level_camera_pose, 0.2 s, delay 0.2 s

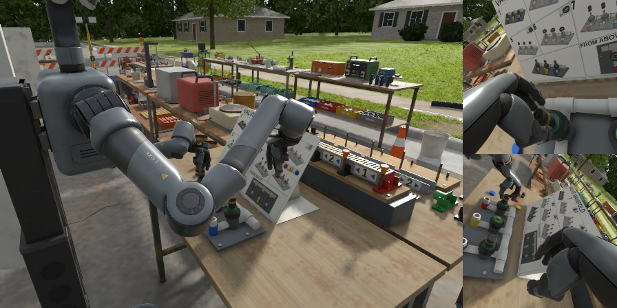R 134 389 797, -1 100 0, -12 0 99, 37, tips 16 20 123, 26 74 124, 6 74 125, -13 40 66. L -123 526 1077, 0 100 0, -35 0 -94, 38, tips 17 -19 123, 26 -74 125, 6 -74 124, -13 -40 66. Base. Camera 665, 0 39 92, 100 0 0
R534597449499600500488500599037t500500500i500500500m500500500r500500500 L469632519500600500465500406038t500500500i500500500m500500500r500500500 B500500500

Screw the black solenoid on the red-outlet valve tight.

R533597449499600500488500599038t499500500i500500501 L469632519500600500466500406031t500496500i500505500m500505500
